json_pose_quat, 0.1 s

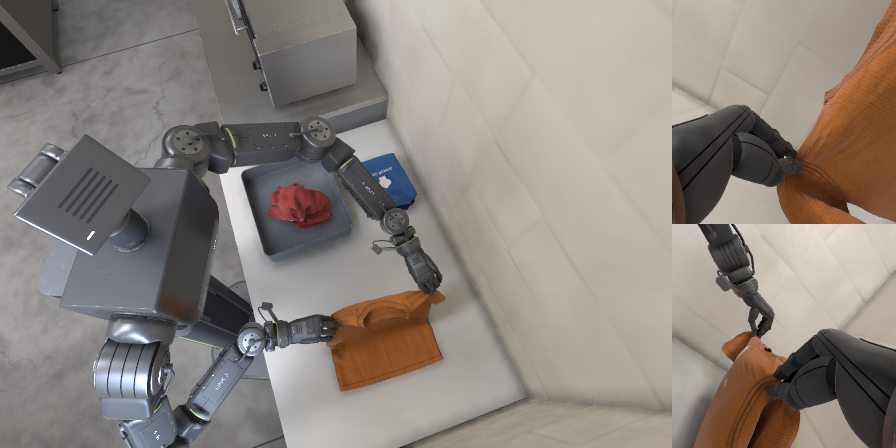R 379 -79 235, 64 14 -76, 74 17 65, 0, tips 13 32 105, 18 45 106, 3 44 107, -11 40 103, -23 40 92. L 628 21 235, 46 -36 -81, -26 82 -51, 0, tips 16 -31 104, 18 -44 106, 3 -42 106, -10 -38 103, -23 -40 92. Base. Camera 448 -218 1208, -7 39 -92, 100 5 -5
{"right": {"position": [0.379, -0.079, 0.235], "rotation": [0.220, 0.585, 0.732, 0.271], "gripper": 0.000, "thumb": [0.013, 0.032, 0.105], "index": [0.018, 0.045, 0.106], "middle": [0.003, 0.044, 0.107], "ring": [-0.011, 0.040, 0.103], "little": [-0.023, 0.040, 0.092]}, "left": {"position": [0.628, 0.021, 0.235], "rotation": [0.201, -0.192, 0.932, -0.235], "gripper": 0.000, "thumb": [0.016, -0.031, 0.104], "index": [0.018, -0.044, 0.106], "middle": [0.003, -0.042, 0.106], "ring": [-0.010, -0.038, 0.103], "little": [-0.023, -0.040, 0.092]}, "base": [0.000, 0.000, 0.000]}

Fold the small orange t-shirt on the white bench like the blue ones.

{"right": {"position": [0.366, -0.050, 0.204], "rotation": [0.204, 0.590, 0.738, 0.257], "thumb": [0.021, 0.079, 0.068], "index": [0.014, 0.013, 0.087], "middle": [0.005, 0.027, 0.096], "ring": [-0.010, 0.039, 0.102], "little": [-0.023, 0.041, 0.092]}, "left": {"position": [0.616, 0.050, 0.202], "rotation": [0.206, -0.166, 0.941, -0.209], "thumb": [0.021, -0.077, 0.069], "index": [0.013, -0.013, 0.086], "middle": [0.005, -0.027, 0.096]}}
